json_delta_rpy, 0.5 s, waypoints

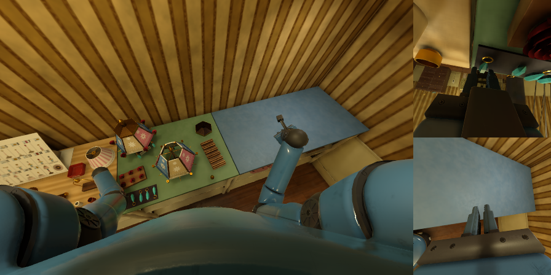R 489 -431 326, 60 -32 -74, 29 -77 57, 13. L 234 509 30, -61 -19 -77, 30 -96 0, 25. Base. Camera 100 -4 934, 54 -3 -84, -6 -100 0

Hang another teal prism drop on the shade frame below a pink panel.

{"right": {"position": {"x": -0.6, "y": -0.4, "z": -0.3}}, "left": {"position": {"x": -2.0, "y": 0.1, "z": -6.0}, "rotation": {"roll": 0.0, "pitch": -0.1, "yaw": 0.0}, "grip": 0.13}, "base": {"forward": 0.1, "left": -0.2, "turn_left": 0.0}}
